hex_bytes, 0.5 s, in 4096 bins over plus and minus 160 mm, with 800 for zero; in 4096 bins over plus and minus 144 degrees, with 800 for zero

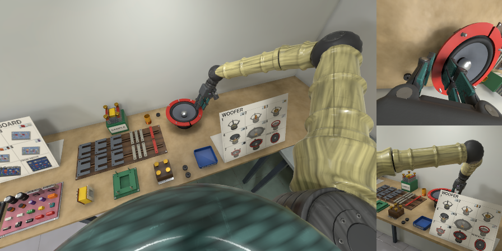R 74 724 726, -34 93 -12, -87 -36 -33, 31. Base. Head -19 52. Camera 845, 0 79 62, 100 0 0

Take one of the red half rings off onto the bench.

7FE86981B837806802B90800800800800800
